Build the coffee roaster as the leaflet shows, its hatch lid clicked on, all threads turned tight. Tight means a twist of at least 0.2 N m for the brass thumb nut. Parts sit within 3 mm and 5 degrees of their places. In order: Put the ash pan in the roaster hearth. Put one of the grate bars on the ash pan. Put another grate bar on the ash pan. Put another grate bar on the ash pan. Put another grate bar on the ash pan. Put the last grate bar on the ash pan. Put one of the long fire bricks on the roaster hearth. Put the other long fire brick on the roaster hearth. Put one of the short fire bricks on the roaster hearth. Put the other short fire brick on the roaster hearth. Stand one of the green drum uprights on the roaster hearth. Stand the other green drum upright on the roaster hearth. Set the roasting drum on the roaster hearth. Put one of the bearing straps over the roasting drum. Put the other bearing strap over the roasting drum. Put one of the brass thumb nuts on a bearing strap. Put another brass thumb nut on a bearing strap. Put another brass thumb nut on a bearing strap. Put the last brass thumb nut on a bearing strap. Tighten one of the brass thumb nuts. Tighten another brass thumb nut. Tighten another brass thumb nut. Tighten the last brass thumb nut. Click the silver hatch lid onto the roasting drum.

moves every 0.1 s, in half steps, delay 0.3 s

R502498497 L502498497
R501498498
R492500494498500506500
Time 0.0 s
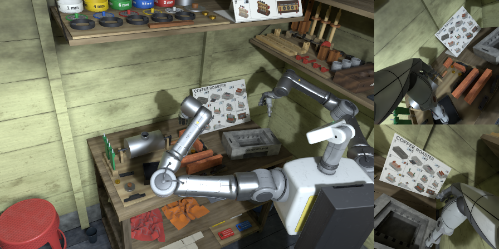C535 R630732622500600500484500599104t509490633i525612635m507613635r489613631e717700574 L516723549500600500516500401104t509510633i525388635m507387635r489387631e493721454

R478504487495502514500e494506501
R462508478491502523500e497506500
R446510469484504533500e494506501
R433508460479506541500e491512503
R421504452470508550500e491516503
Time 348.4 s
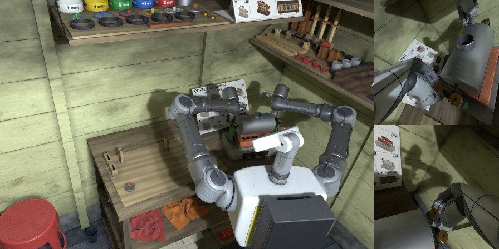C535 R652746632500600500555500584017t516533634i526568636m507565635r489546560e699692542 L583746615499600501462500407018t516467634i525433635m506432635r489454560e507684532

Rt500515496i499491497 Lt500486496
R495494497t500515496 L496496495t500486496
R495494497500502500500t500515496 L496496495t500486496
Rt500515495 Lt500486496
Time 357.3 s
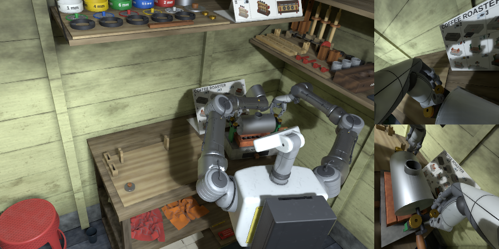C535 R652746632500600500416500555020t515531634i526568636m507567636r489543571e708700539 L583746615500600500593500463021t515470634i526433635m507434636r489457571e548684537

R498498499501568498500t501513497i499491498r500500497 L497498498500566500500t501486496m500507497r500500497
R495498497500588500500t501513497r500500497 L495496497501590498500t501486497r500500497
R493498495500594500500t501515496i498490498m499495498r500500497 L495498497500596497500t501486496r500500497e398486490
R495498497500598500500t502517495i498489497m499494498r500501497 L497498498500598497500t501486496r500499497
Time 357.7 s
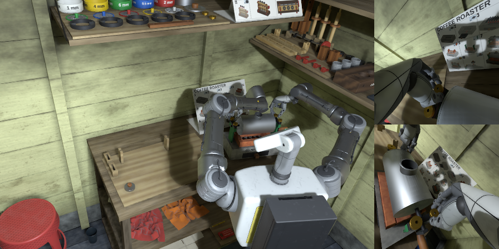C535 R653746632500600500432500573018t516533635i527567636m507567635r489543568e711698536 L583746615499600500582501443018t516468634i526432635m507434635r489457567e540682537

R497498498501600498500t502517495r500501497 L500498497501602498500t501485496r500499497e404508487
R498498499501604498500t502517495r500501497 L498498496501604498500t501485496r500499497
R498498499501606498500t502517495r500501497 L498498496500606497500t501486496
R497498498501588498500t502517495e430496541 L497498498500590497500t501486496r500499498e447526492
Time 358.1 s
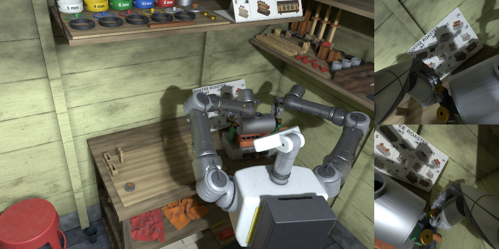C535 R652746632500600499498501600018t516533635i527567636m507566635r489544564e710693536 L583746615499600500522500402018t516467634i526432635m507434635r489456563e518679534

R497498498501548498500t502517495r500501499 L496496499501548498500t501486496
Rt502517495r500501499 L500496497501514498500t501486496r500498499
Rt502517495 Lt501486496
Rt501513496i498492497m500497498 Lt501486496
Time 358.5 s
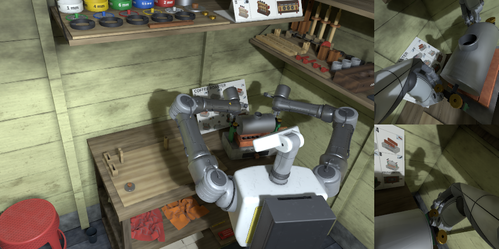C535 R652746632499600500553500585018t516533635i527567636m506566635r489545561e701693542 L583746615499600500464500407018t516467634i526432636m507433635r489455561e508683532

Rt501513497m500498499 Lt501486496i499508497
Rt501513497 Lt501486496
R497496498t501514496 L497496493t501486496m500507498
Rt501514496i498492498 Lt501486496
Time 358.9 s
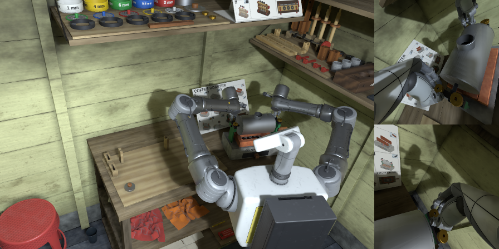C535 R652746632500600500555500583018t515532635i527566636m506566635r489546560e699692542 L583746615500600500462500407018t516467634i526432636m507433635r489453560e506683532

R498496496t501514496 Lt501486496i498508498
Rt501513496 Lt501486496
Rt501513497m500497499 Lt501486496
R497496498t501511497i498493498 Lt501488497i499507498m499506497
R497496498500498500500t500505499i499497499m500499500 L498496496500498500500t500495499i500503499m500503499
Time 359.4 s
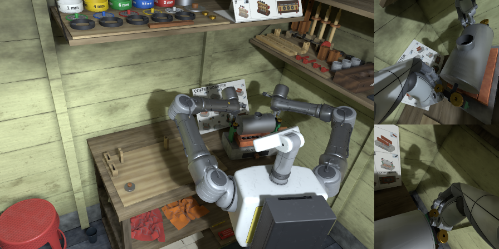C535 R652746632500600500555500583018t516532635i527567636m507567635r489546560e699692543 L583746615500600500462500407018t516467634i526432636m507433636r489453560e506683532

R497496498500492500500t500500499i500501500m500501500 L500496497500492500500t500501500i500499500m501500500
R498496499500460500500t500499500 L500496497500460500500m501499500
R500496497500422500500i500501500m500501500 L500498497500422500500i500499500m500499500
R501498496500402500500t500500501i500501500m500501500e552508468 L501498496500402500500t500501500i500499500m499499500e576482517
R502498497500396500500t500499500i500503500m500503500 L502498497502396501500t500502500i500498500m500498500
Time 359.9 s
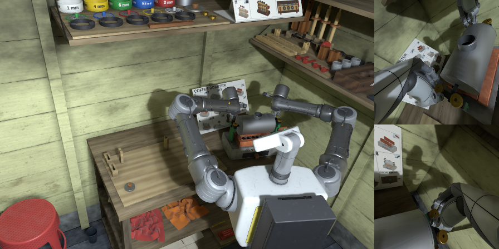C535 R651746632500600500544500590022t515530635i527568636m507568635r489546560e702693541 L583746615500600500475500403021t515469634i526431636m508432636r489453560e508682532

R500498497499398502500t499496500i500506500m500506500r500499502 L498498499500398503500t499504500i500496500m500496500
R498498499500402503500t500496499r500499506 L496500499499400502500t500503500m500497499e612506517
R498496499500402503500t500499499i499503499m500503500r500497507 L497498498499400502500t500501500i500499500r500501502
R498498496499402502500i499500499m500499500r500498507 L498498496500400503500r500502505
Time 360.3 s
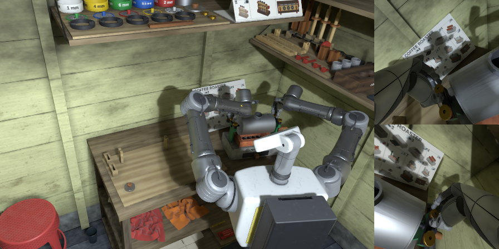C535 R652746632501600499480501598025t515529635i527570636m507570635r489546560e710693536 L583746615501600500539500408024t515470634i526429636m507430636r489453560e520679534

R495498497500426503500m500499500r500499505 L499498494500426503500r500501506
R493498495500464503500t500501500i500499500r500500504 L499500494500466503500i499500500r500501505
R495496494 Lr500501504
Lr500502504
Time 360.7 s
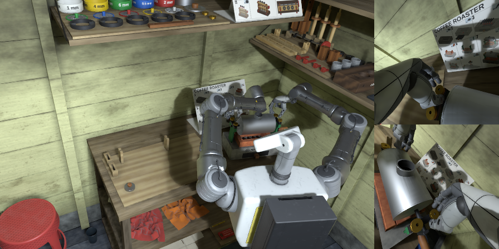C535 R652746632500600500418500558030t515528634i526574635m507573635r489543569e708699538 L583746615501600500592499460029t515472634i526427636m507427635r489455565e546683537

hold
Lr500500502
R500500500 Lr500500502
R501500498 L498500499
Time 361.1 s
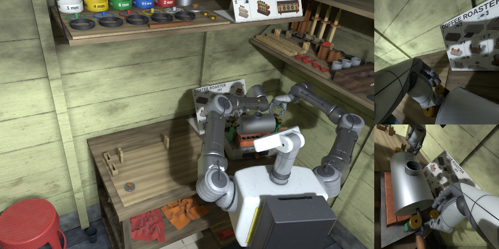C535 R651746632500600500416500554029t515528634i526573636m507573635r489543571e707699539 L583746615500600500593500463028t515472634i525427636m507427635r489456569e547684538

hold
R500498497
hold
hold
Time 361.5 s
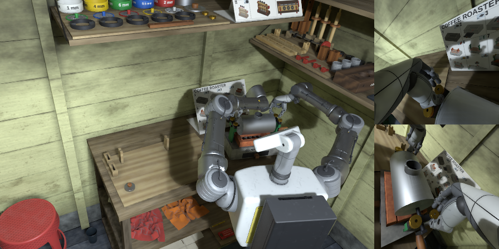C535 R652746632500600500416500554029t515528634i526573636m507573635r489543571e707700539 L583746615500600500593500463028t515472634i525427636m507427635r489457571e548684538

Rt500502500i500497500m500498500 Lt500498500i500503500m500502500
Rt501505500i500495500m500495500 Lt501495500i500506500m500505500
Ri500495500 Lt501495500m500505500
Rt501505500i500494500m500495500 Lt500500499i500506500m500505500
Rt500500499i500499500m500495500 Lt500501500i500501500m500505500
Rm500495500 Lt500495499i500503499m500502499
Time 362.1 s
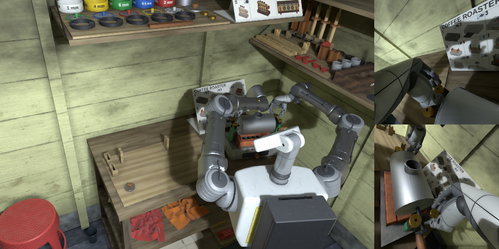C535 R652746632500600500416500554022t515531634i526569636m507569635r489543571e707700539 L583746615500600500593500463022t515469634i526431636m507431636r489457571e548684538

Rt500502499i499497499m500500499 Lt501488497i499504498m500502498r500500498
Rt501509499i499494499m500499499r500500499 Lt502484496i499506498m500503498r500500497
Rt501513497i499492498m500497498r500500497 Lt501488497i499505498r500500497
Rt501512497i499493498m500495498 L497498498t501490498r500500497
R498496496500510500500t501511497r500500497 L497498498500510500500t501490497i499506498r500500497
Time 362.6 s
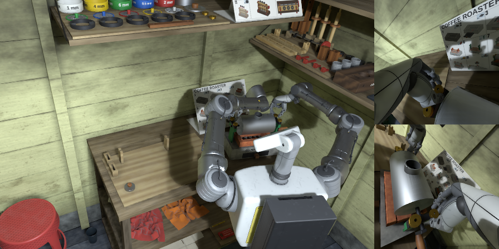C535 R652746632500600500416500554020t515531634i526568636m507567635r489543571e707700539 L583746615500600500593500463019t516468634i526433635m507432635r489457570e548684538

R500496497501544498500t501510498i499492498r500500497 L497498498500544500500t501489497r500500497
R498496496501578498500t501511498r500500497e520466478 L497496498500578500500e419474494
R495496494500592500500t501513497r500501497 L496496495501592498500t501488497m499505498r500499497
R493498495500596500500t501515496i498491497m500495498r500501497 L496498495500596497500t501486496i499507498m499506497r500499497
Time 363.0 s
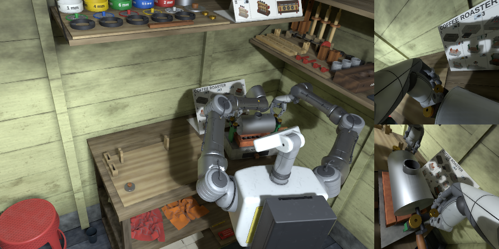C535 R652746632500600500420500561018t516533634i526568636m507566635r489543568e708699539 L583746615499600500590501457019t516468634i526433635m507432635r489457567e547684538

R495498497503598500500t501515496m500494498r500501497 L498498499498600499500t501486496e404502487
R497498498503602500500t501515496r500501497 L498498499500602497500t501486496i499508498r500499497
R497498498501604498500t501515495 L498496496500604497500t501486496
R496498499501604498500t501515495r500501498e425494545 L497498498500604497500t501486496r500499498e430526488
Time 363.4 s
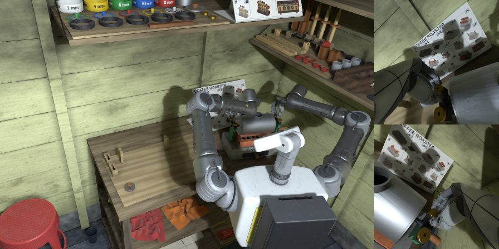C535 R652746632500600499477501597018t516532634i526567636m507566635r489544564e711693535 L583747615499600500542500409018t516467634i526433635m506433635r489456563e527679536

R496496499501574498500t501515495r500501499 L497496498502574497500t501487497r500498499
R497496498501532498500t501515496m499495498r500501499 L500496497502532497500t501487496
Rt501516496 L501496498501508498500t501486496
Rt501516496 Lt501486496
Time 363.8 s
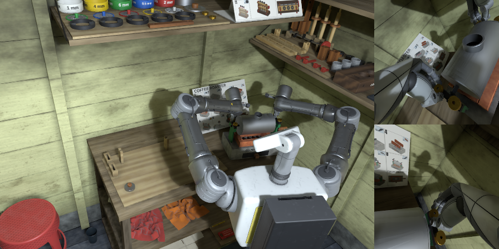C535 R652746632500600500553500585018t516532634i526567636m507565635r489546561e700691542 L583746615499600500465500406018t516467634i526433635m506433634r489454560e507683532

Rt501516496 Lt501486496m501505498
Rt501509498i499495499m500497499 L498496496500498500500t500492498i499504499m500503499
R497496498500496500500t500501500i500499500m500499500 L498498496500494500500t500499500i500501500m500501500
R497496498500474500500t500499500i500501500m500501500 L500498497500474500500t500501500i500499500m499500500
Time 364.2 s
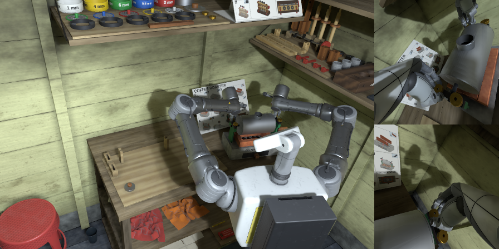C535 R652746632500600500555500583018t516532634i526567636m506565635r489546560e699691542 L583746615500600500462500407018t516467634i526433635m506433634r489453560e507683532

R500498497500436500500 L500498497500438500500m500499500
R501498496500408500500t500500499i500501500m500501500e553510469 L500498497500408500500t500500499i500499500e566482514
R502498497500398500500t500500499i500502500m500502500 L500498497500398500500t500501500i500499500m500498500
R500498497499398502500t499496500i500504500m500505500 L500498497502398501500t500503500i500497500m500497500e599492518
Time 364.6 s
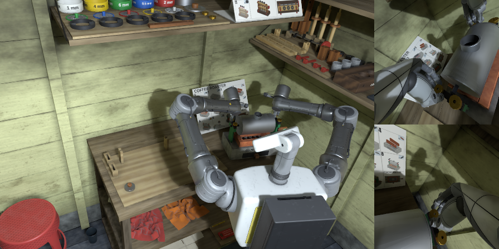C535 R652746632500600500535500594021t515530635i526568636m506566635r489546560e703691540 L583746615500600500485500401021t515469634i527432636m506432635r489453560e510682533

R498498499500404503500t499496500 L498500499500402503500m500497500
R498496499502406501500t500498500i500503500r500499501 L497498498499404502500t500501500i500496500r500501503
R498498499502406501500t500501500m500502500r500498505 L498498496499406502500i499498500r500501505e615526514
R497498498499412502500r500499506 L498498496500412503500r500501506
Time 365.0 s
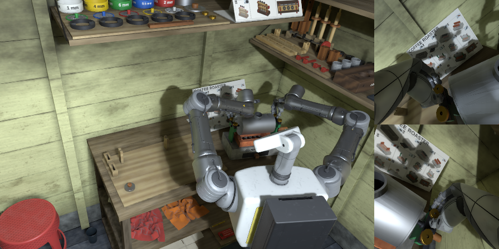C535 R652746632501600499462501592028t515527634i526572636m506571635r489546560e711693535 L583746615501600500556500417026t515471634i527429636m506429635r489453560e528679536

R496498495499446502500m501501500r500499506 L499498494500446503500r500501505
R495498494499480502500r500499506 Lr500502504
L495498494499498502500m501499500r500502503
R496494495r500499503 Lr500501503
